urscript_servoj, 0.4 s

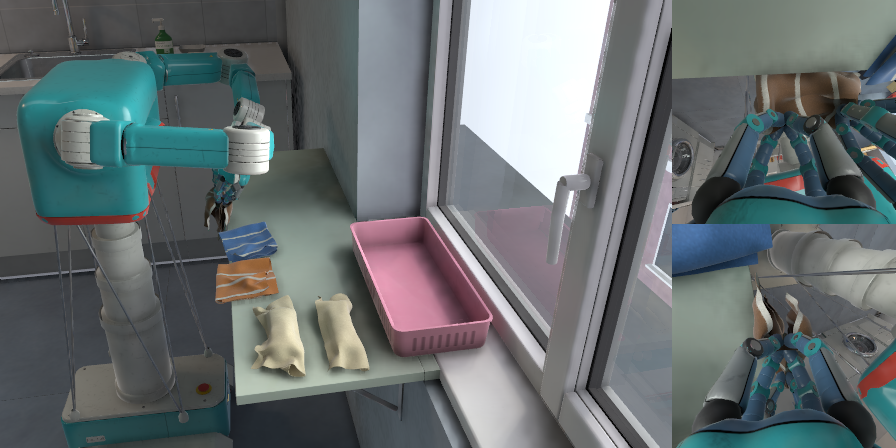R joints 86 29 -86 104 112 -65 -51, 286 9 69, -44 21 -87, -59 67 46, 1, tips 0 -9 125, 9 0 125, 0 5 123, -6 0 123. L joints 78 47 -83 118 -72 67 39, 280 88 70, -43 -24 -87, 73 -66 -18, 3, tips 0 8 125, 6 0 122, 0 -9 124, -8 0 123. Torso joints 382. Base. Camera 376 -1494 768, 12 88 -47, 99 -14 -1
servoj([1.5026, 0.5078, -1.4969, 1.8128, 1.9527, -1.1418, -0.8900]) # right
rq_move(253) # right
set_thumb([0.000, -0.009, 0.125]) # right
set_index([0.009, 0.000, 0.125]) # right
set_middle([0.000, 0.005, 0.123]) # right
set_ring([-0.006, 0.000, 0.123]) # right
servoj([1.3672, 0.8233, -1.4401, 2.0579, -1.2492, 1.1762, 0.6837]) # left
rq_move(248) # left
set_thumb([0.000, 0.008, 0.125]) # left
set_index([0.006, 0.000, 0.122]) # left
set_middle([0.000, -0.009, 0.124]) # left
set_ring([-0.008, 0.000, 0.123]) # left
set_torso([0.382])
set_base([0.000, 0.000, 0.0000])

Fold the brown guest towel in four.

servoj([1.4538, 0.4568, -1.4704, 1.5900, 2.0412, -1.2608, -1.0587]) # right
rq_move(255) # right
set_thumb([0.000, 0.023, 0.101]) # right
set_index([-0.029, 0.000, 0.088]) # right
set_middle([0.000, -0.031, 0.088]) # right
set_ring([0.031, 0.000, 0.088]) # right
servoj([1.3358, 0.7707, -1.4238, 1.8435, -1.1425, 1.2688, 0.5102]) # left
rq_move(255) # left
set_thumb([0.000, -0.023, 0.101]) # left
set_index([-0.028, 0.000, 0.090]) # left
set_middle([0.000, 0.028, 0.090]) # left
set_ring([0.028, 0.000, 0.090]) # left
